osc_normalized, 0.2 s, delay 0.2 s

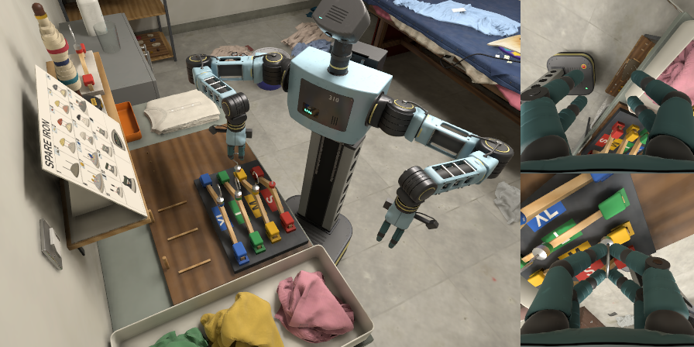R 361 -189 208, 0 -1 -100, -84 -54 0, 1, tips 19 -7 131, 19 10 131, -19 8 131, -19 -9 131. L 359 379 229, 0 0 -100, 100 0 0, 54, tips 18 35 131, 19 -35 131, -19 -34 131, -19 35 131. Base. Camera 1030 374 1091, -55 -38 -75, -58 81 2

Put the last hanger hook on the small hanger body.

[-0.035, 0.286, 0.059, -0.003, -0.003, -0.030, 1.00, 0.000, 0.000, 0.000, 0.000, 0.000, 0.000, 0.000, 0.000, 0.000, 0.000, 0.000, 0.000, 0.000, 0.002, -0.001, 0.000, 0.000, 0.000, 0.02, 0.000, 0.000, 0.000, 0.000, 0.000, 0.000, 0.000, 0.000, 0.000, 0.000, 0.000, 0.000, 0.000, 0.000, 0.000]
